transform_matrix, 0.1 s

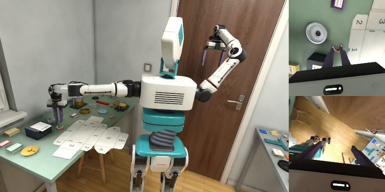R 331 -385 1358, 0 0 -100, 0 -100 0, 128. L 181 760 869, 0 0 -100, -2 -100 0, 25. Base. Camera -926 209 1566, 92 -7 -38, -4 -100 9
right matrix: 1.000 -0.002 0.000 0.331 -0.002 -1.000 0.001 -0.385 0.000 -0.001 -1.000 1.358; gripper: 0.128
left matrix: 1.000 -0.021 -0.003 0.181 -0.021 -1.000 0.001 0.760 -0.003 -0.001 -1.000 0.869; gripper: 0.025
base: 0.000 0.000 0.000

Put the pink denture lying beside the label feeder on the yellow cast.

left matrix: 1.000 -0.021 -0.003 0.177 -0.021 -1.000 0.001 0.759 -0.003 -0.001 -1.000 0.862; gripper: 0.065
